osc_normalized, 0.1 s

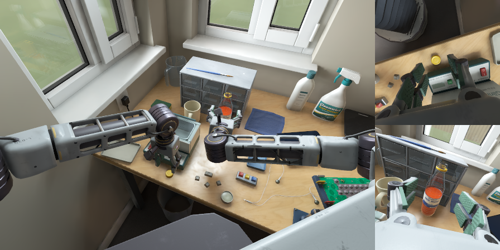R 594 -384 165, 77 -58 -26, -60 -80 0, 92. L 507 -106 86, 1 1 -100, 71 70 1, 56. Camera 101 -31 734, 63 -24 -73, -36 -93 0

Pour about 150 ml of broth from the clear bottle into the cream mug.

[0.016, -0.011, -0.021, 0.000, 0.000, 0.000, -0.65, -0.002, -0.002, -0.032, 0.000, 0.000, 0.000, 0.08]
